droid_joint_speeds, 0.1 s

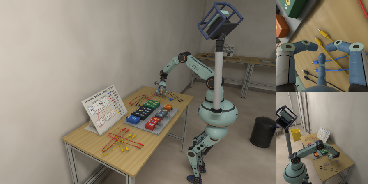R joints 18 50 80 32 69 35, 505 -43 878, -18 55 -82, 25 -78 -58, 22, tips 0 -19 133, 16 9 132, -16 9 132. Torso joints 290. Base. Camera -194 1598 1661, 48 -78 -39, -85 -52 0

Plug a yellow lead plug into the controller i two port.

[0.00, 0.04, -0.02, 0.00, -0.01, 0.00, 0.85, 0.000, 0.000, 0.000, 0.000, 0.000, 0.000, 0.000, 0.000, 0.000, 0.000, 0.000, 0.000, 0.00]
